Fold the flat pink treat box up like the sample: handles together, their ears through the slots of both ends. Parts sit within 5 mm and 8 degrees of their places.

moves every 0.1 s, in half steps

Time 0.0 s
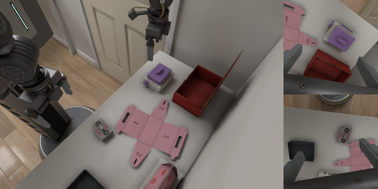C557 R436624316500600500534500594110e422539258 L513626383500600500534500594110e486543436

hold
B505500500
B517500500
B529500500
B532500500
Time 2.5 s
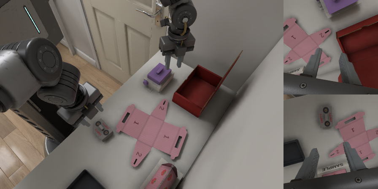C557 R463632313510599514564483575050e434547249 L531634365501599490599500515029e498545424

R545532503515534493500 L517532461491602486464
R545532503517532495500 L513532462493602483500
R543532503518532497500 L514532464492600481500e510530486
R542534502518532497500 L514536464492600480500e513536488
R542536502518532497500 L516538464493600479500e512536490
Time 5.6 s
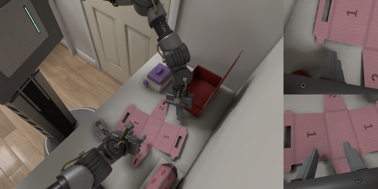C557 R497685317543572554588481456050e425613237 L543687334508588454415530543000e504591410

R503532501503500501500 L498530473
R500514500504500505500 L491512478
R498508501505500509500 L487504477
R500510500508500519500 L488498483
R500512500512500524500 L491498492
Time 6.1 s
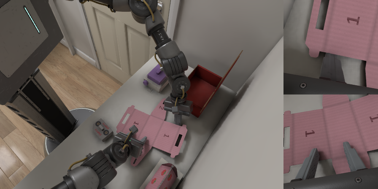C557 R497689317537573558589491455050e426615240 L541689329508588454415531543000e502595404

R502514499510500520500 L489490504501500502500
R500514500506500513500 L478484511499500504500
R500514500 L466482513499502509500
L460486512500502513500
L459490511501504516500
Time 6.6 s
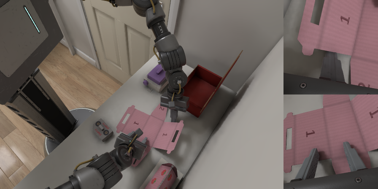C557 R498689317531572562589500455050e428615241 L535685332504588454413526543000e504591410

L459492509500504519500
L454494506499504523500
L451492505499504523500
L451484503
L458474507
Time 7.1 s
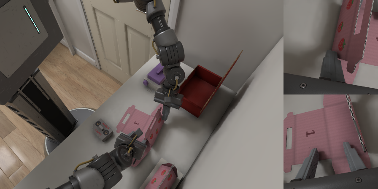C557 R498689317531572562589500455050e428615241 L524682334490588453412514545000e505588414

L473476513
L491486518
L504498528
L509500537500502500528
L487498538500506487500
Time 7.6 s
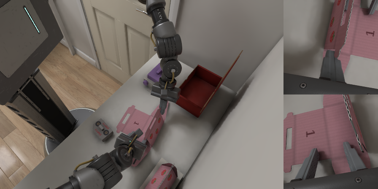C557 R498689317531572562589500455050e428615241 L522679340491588453412515545000e506585421

R498510501499500503496 L459494530502510472540
R500502500 L439492521501512464540
R502490499498500501474 L433492514501512462540
R509486495 L430492509503514461540
R520484490500500500468 L426492506503514461540
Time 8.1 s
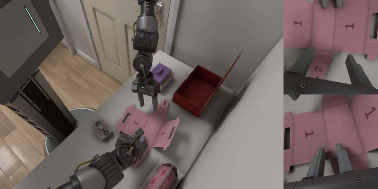C557 R499688316531573561589500455017e429614241 L506677345514588454427540555071e506580427

R526490488 L427492502503512461540
R529496485 L425494500501512464532e499506448
R525504486 L423494495501512464500e494520433
R518506490 L426494491502512466500
R510504497 L453494490501508477500
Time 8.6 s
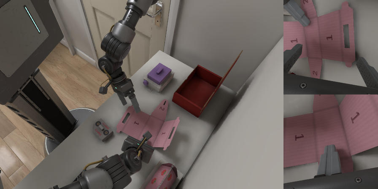C557 R505687313530573561589500455000e432612244 L487675344535581453449559563110e505581413

L481498493501504489500
hold
hold
hold
hold
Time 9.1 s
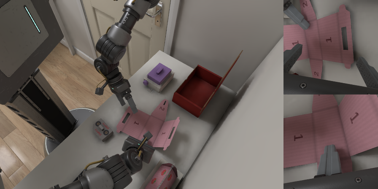C557 R505688313531573561589500455000e432612244 L487675344537580453451560563110e504581408

R499508496500502500500 L502520499
R501514496 L506538498500502500500
R502516499 L510538497
R503510501 L513520496
R499510503 L515508493
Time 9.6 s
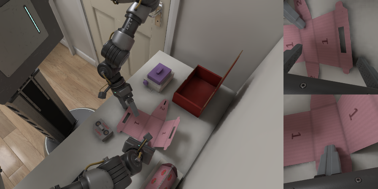C557 R505689313531573561589500454000e432613244 L489681343537580453451560564110e505588411

R498512501 L516498491
L520484490
L520468490
L525454486
L530446482499500503500
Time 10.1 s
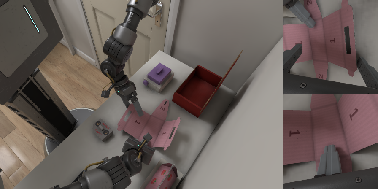C557 R505689313532572561589500454000e432614244 L493674340536580453451560564110e505583412

L542446481499494511500
L552450480500488519500
L562458479500484527500
L570466476499482532500
L574478475498480534500
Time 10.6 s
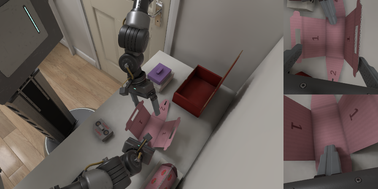C557 R505689313532572561589500454000e432614244 L508663335525586456432548556110e505572417

L572488476498480534500e500498500
L561498479498484528500
L547504483498488521500
L538508486500490519500
L540512486502490518500
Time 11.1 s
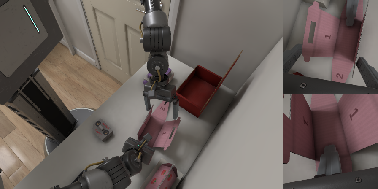C557 R505689313532572561589500454000e432614244 L521663331510590457417531546110e505574416

L544522480508492525500
L547530477514496531500
L531532484519500534500
L507526496519500534480
L480516508511500522500
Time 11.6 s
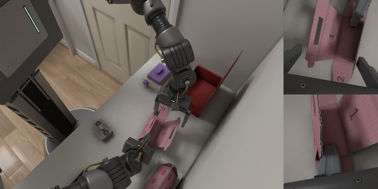C557 R505689313532572562589500454000e432614244 L527670327486594469411502546103e501580398

L461506516505500509460
L451502524
L451500524500500500490
L463500516500500500490
L479502507500500500490
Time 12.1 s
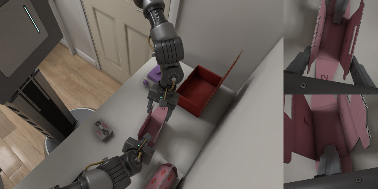C557 R505689313532572561589500454000e432614244 L516670332484594470411500546072e503579405

L490504501501500502490
L496504499501500502490
L500502500500500500490
L502502499500500500490
L502502499500500500490
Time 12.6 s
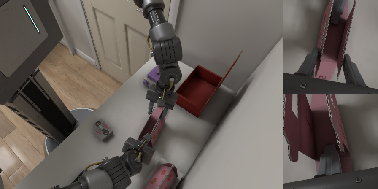C557 R505689313532572561589500454000e432614244 L515670332484594470411500546043e504579406

L502502499500500500490
L502500499500500500490
L502500499500500500490
L502500499500500500492
hold
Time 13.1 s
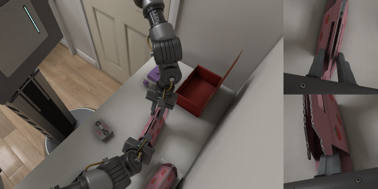C557 R505689313532572561589500454000e432614244 L515670332484594470411500546025e504579406

hold
hold
hold
L504502499
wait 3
L503502501500500500493
L503504501
L503506501
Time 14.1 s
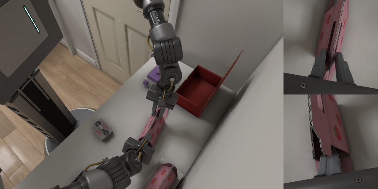C557 R505689313532572561589500454000e432614244 L515670332484594470411500546018e504580406

L502508499500502500493
hold
L500504500501500502496
hold
L500502500500500500497
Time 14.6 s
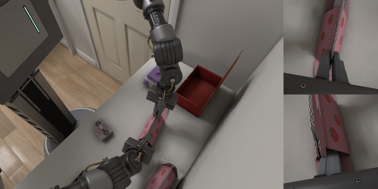C557 R505689313532572561589500454000e432614244 L516671332484594470411499547007e504580406

hold
hold
R497502499
R494492495
R488482481 L502500499
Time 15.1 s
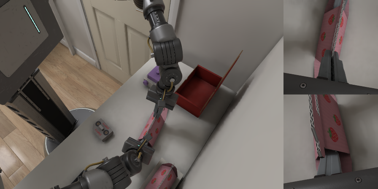C557 R505689312531573561589500454000e432613244 L516672332484594470412500547003e504580406

R479474460496500501500
R462476432485500507500
R451482408475500514500
R445490398470502518500
R445498398468502518500
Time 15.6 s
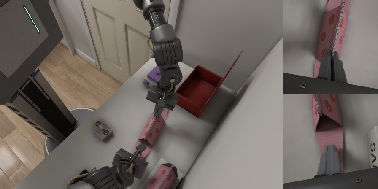C557 R496684295526583550589500453000e426603235 L516671332484594470412500547003e504580406

R455504416471500515500 L501500504495500504500
R466508439478498511500 L504498507489500505500
R484518469 L509494514482500510500
R500524500495500504500 L510494518478500511500
R516522533 L507496515484500509500
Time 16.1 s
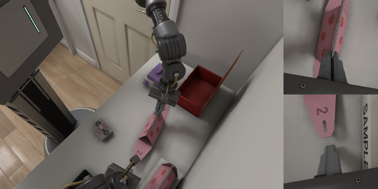C557 R489687282519591536589500453000e424599233 L517671334479589460412500547003e505583414

R527510552500500500500 L502500506
R526484549504500499500 L499500498500500500500
R519460534505500496500 L496502495505500496500
R519450534509500495500 L493502492509500495500
R521458542511500495500 L493502490513500494500
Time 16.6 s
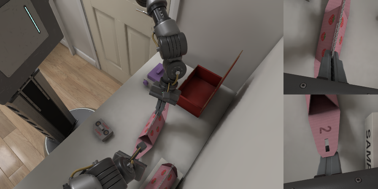C557 R495682293521590539589500453000e430598237 L517671334479589460412500547003e505583414

R527470552515500493500 L495504489514500491500
R529482554516500491500 L495504491514500491500
R524494543518500490500 L496504493511500495500
R515500529518500490512 L499502496508500498500
R512504524514500491500 L499500498
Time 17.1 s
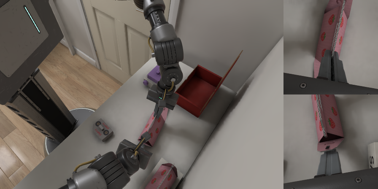C557 R501678304526582551589500454000e431602239 L516671332483594470412499547003e504580406

R512506524511500495522
R513504523
R510502520
hold
R502500506
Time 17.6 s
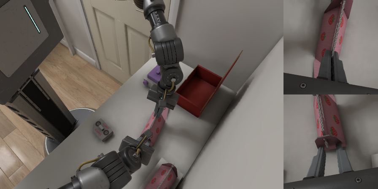C557 R503679308528579555589501454022e432605240 L516671333484594470412499547003e504580406

hold
hold
R496498493498502501526 L496502495498500501527
R491494484496502501500
R487486477494502502500 L497500499500500500500
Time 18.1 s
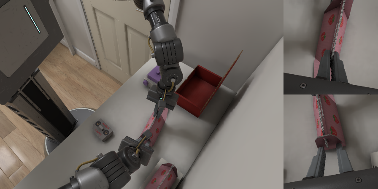C557 R502678307528580553588500453030e431604240 L516672332483594470411499547012e504580406

R487476479493500504500
R494460487487500506500 L500498500
R501452502484500509500
R509458516484500509500 L503496503
R515474529486500509500 L505494511
